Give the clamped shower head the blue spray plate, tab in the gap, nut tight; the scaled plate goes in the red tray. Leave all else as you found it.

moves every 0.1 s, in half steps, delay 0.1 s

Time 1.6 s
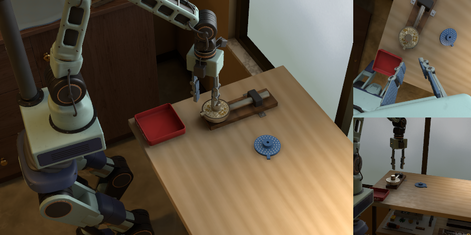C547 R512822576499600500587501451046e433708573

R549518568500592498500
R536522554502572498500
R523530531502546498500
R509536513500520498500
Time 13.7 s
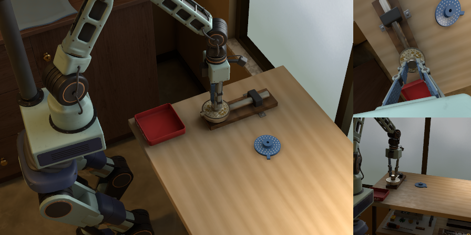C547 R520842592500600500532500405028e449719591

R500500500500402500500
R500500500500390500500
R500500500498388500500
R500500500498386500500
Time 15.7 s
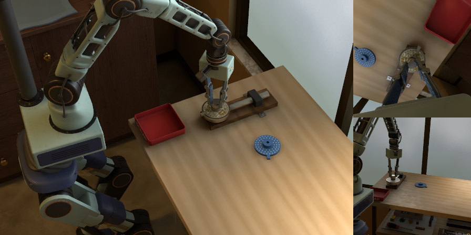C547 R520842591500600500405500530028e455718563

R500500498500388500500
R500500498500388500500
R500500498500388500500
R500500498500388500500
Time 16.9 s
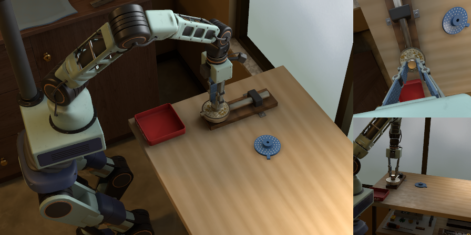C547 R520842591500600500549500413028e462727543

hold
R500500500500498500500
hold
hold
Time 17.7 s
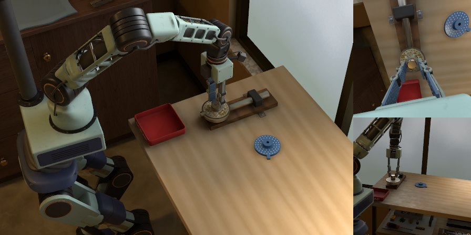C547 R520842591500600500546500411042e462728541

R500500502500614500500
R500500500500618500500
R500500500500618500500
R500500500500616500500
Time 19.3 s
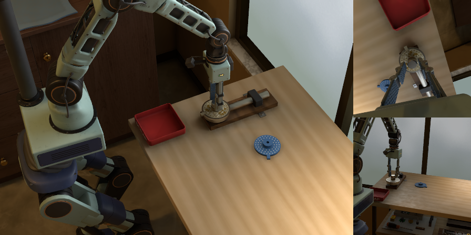C547 R520842591500600500484500599041e454717569

R500500500502618500500
R500500500502618500500
R500500500500616500500e496500520
R500500500500616500500
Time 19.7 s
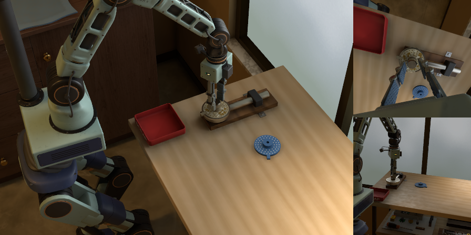C547 R520842591500600500566500575041e452717575

R500500500500616500500
R498500500502618500500
R500500500502616500500
R500500500500616500500
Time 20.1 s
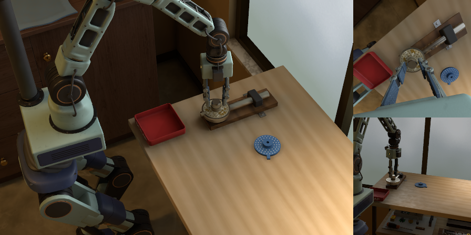C547 R520842591500600500600500498041e451717580

R500502502500618500500
R500500500500618500500
R500500500500616500500
R500500500500612500483
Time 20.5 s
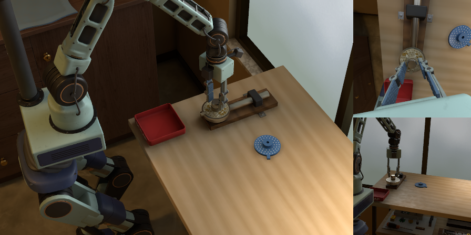C547 R520842591500600500562500422041e450718587

R498500500500582500500
R500500500500548500500e496504522
R500500500500520500500
R500500500500506500500
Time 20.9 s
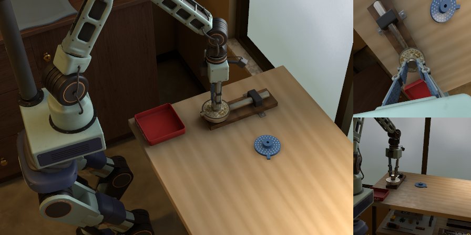C547 R520842592500600500514500401029e449719592

hold
R500500500500500500494
hold
hold
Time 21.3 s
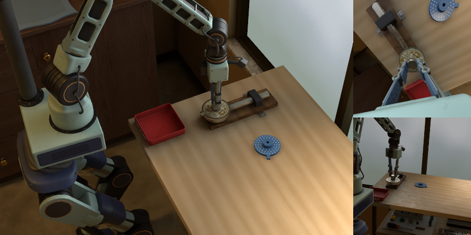C547 R520842592500600500513500401029e449719593

R500500500500478500500
R500500500500450500500
R500500500500420500500
R500500500500400500500
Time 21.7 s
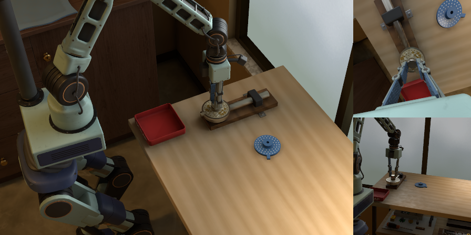C547 R520842592500600500537500407029e449719591

R500500500500390500500
R500500500500388500500
R500500500498386500500
R500500500498386500500
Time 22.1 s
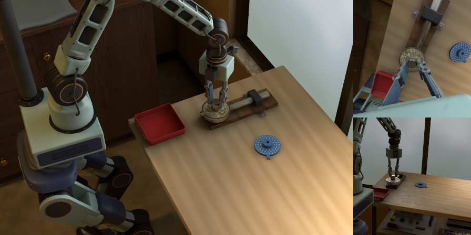C547 R520842591500600500593500464029e450718586

R500500500500386500500
R500500500500386500500
R500500500500388500500
R500500500500386500500
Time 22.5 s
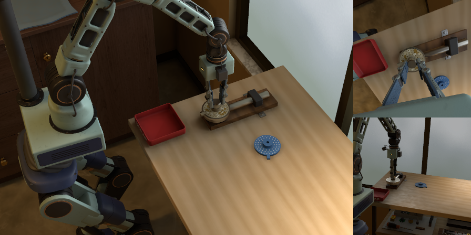C547 R520842591500600499589500546029e451717580

R500500500500384500500
R500500500500386500500
R500500500500386500500
R498500500498388500500
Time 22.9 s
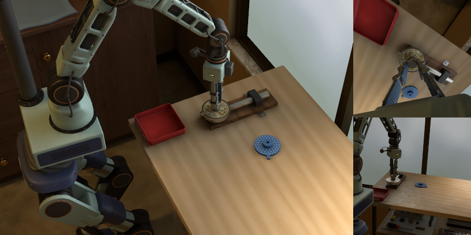C547 R520842591500600500524500597029e452717575

R498500500498388500500
R498500500498386500500
R500500498498386502500
R500500498498386502500
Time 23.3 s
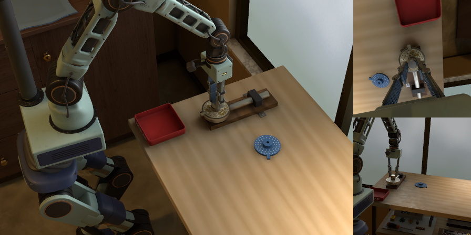C547 R520842591500600500443500582029e453717569

R500500498498386500500
R500500498500386500500
R500500498500386500500
R500500498500386500500
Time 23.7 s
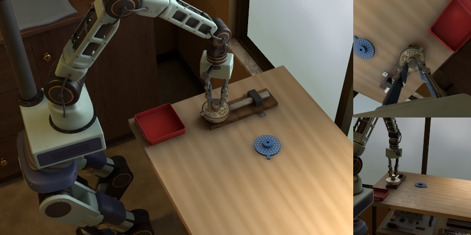C547 R520842591500600500401500512029e455718564

R500500498498386500500e508508465
R500500498498386498500
R500500498500386500500
R500500498500386500500
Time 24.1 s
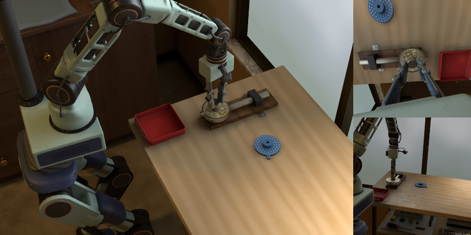C547 R520842591500600500426500433029e457720557

R500500498500388500500
R502500498500388500500
R502500498500386500500
R502500498500390500500
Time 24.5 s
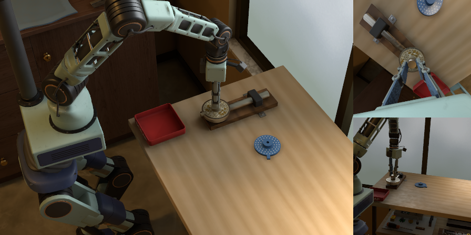C547 R520841591500600500501500400029e459723550

R502500500500412500500e512520461
R500500500500436498500e513524459
R502500500500466498500
hold
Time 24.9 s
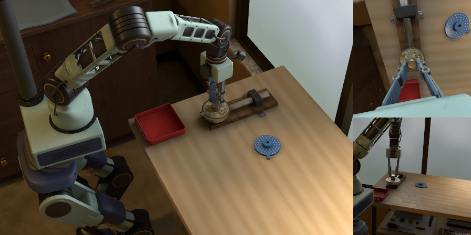C547 R520841591500600500556500417029e462727541

hold
R502500500500510500512
R502500500500524500500
R500502500500558500500
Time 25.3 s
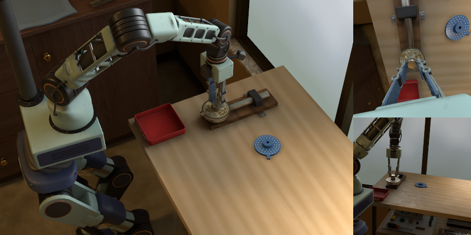C547 R520841590500600500554500416037e462728540

R498502502500592500500
R498500502500608500500
R500498500500612500500
R500498500502614500500
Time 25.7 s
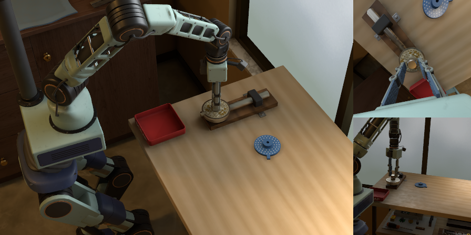C547 R520842591500600500489500401041e460724547

R500500500502610500500
R500500500500610500500
R500500500500612500500
R500500500500614500500
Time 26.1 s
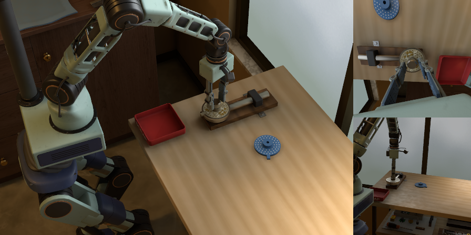C547 R520842591500600500419500442041e458721554

R500500500500612502500e495494526
R500500500500610500500
R500500500500612500500
R500498502502612500500
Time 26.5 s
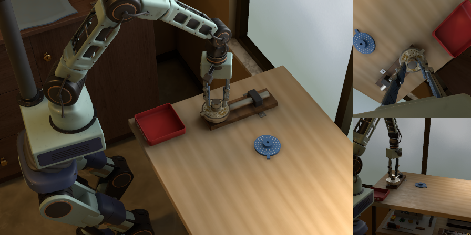C547 R520842591500600500402500521041e456719561

R500500500502610500500
R500500500500612500500
R500500500500612500500
R500500500500612500500
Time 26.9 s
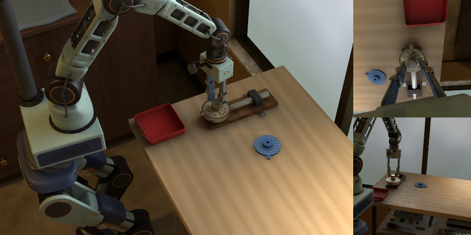C547 R520842591500600500450500587041e454718567

R498500500502610500500
R500500502502612500500
R500500500500612500500
R500500500500612500500
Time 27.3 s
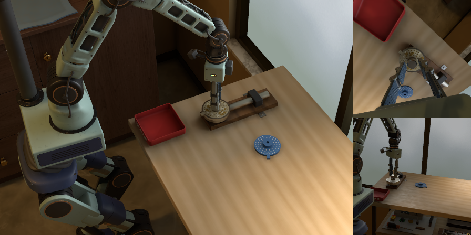C547 R520842591500600500531500595041e453717573

R500500500500612500500
R500500500502612500500e498500518
R500500500502610500500
R500500500500612500500
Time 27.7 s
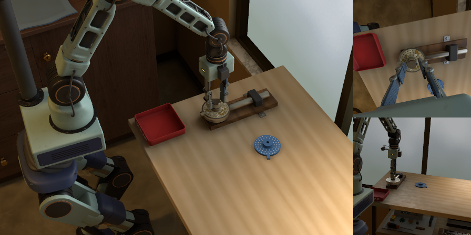C547 R520841591500600500591500541041e452717578

R500500502500612500500
R500500500500612500500
R498500498502608500483
R500500500500580500500
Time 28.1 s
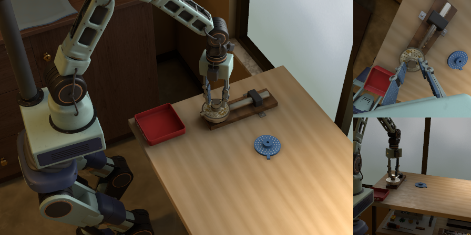C547 R520841591500600500592500460041e451717583

R500500500500546500500
R500500500500520500500
hold
hold
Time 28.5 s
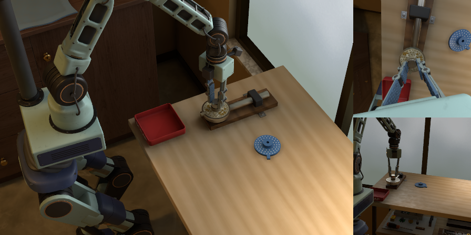C547 R520841591500600500575500434029e450718586

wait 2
R500500500500478500500
R500500500500452500500
R500500500500420500500
R500500500500396500500
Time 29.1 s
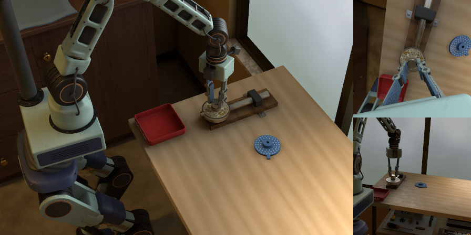C547 R520841591500600500585500447029e450718585

R500500500498386500500
R500500500498384500500
R500500500500384500500
R500500500500384500500e506500464
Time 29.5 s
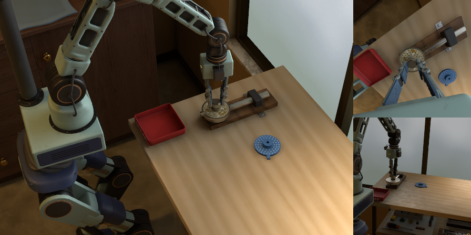C547 R520841591500600499597500525029e451717580

R500500500500384500500
R500500500500384500500
R500500500500384500500
R498500500500384500500
